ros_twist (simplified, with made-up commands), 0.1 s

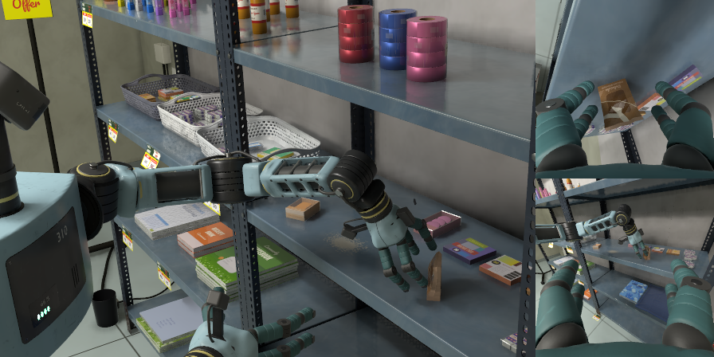R 483 -85 178, 19 98 -8, 98 -19 -4, 112, tips 19 -66 131, 19 66 131, -19 66 131, -19 -66 131. L 657 324 53, 49 21 -85, 11 95 30, 76, tips 19 46 131, 19 -46 131, -19 -46 131, -19 46 131. Camera 747 -896 707, -26 89 -36, 96 26 -7

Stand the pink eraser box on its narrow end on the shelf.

right_twist: {linear: {x: 0.000, y: 0.000, z: 0.000}, angular: {x: 0.00, y: 0.00, z: 0.00}}
right_gripper: {position: 0.112}
right_thumb: {thumb_x: 0.000, thumb_y: 0.000, thumb_z: 0.000}
right_index: {index_x: 0.000, index_y: 0.000, index_z: 0.000}
right_middle: {middle_x: 0.000, middle_y: 0.000, middle_z: 0.000}
right_ring: {ring_x: 0.000, ring_y: 0.000, ring_z: 0.000}
left_twist: {linear: {x: -0.012, y: 0.162, z: 0.052}, angular: {x: 1.08, y: 0.42, z: -1.20}}
left_gripper: {position: 0.076}
left_thumb: {thumb_x: 0.000, thumb_y: 0.000, thumb_z: 0.000}
left_index: {index_x: 0.000, index_y: 0.000, index_z: 0.000}
left_middle: {middle_x: 0.000, middle_y: 0.000, middle_z: 0.000}
left_ring: {ring_x: 0.000, ring_y: 0.000, ring_z: 0.000}
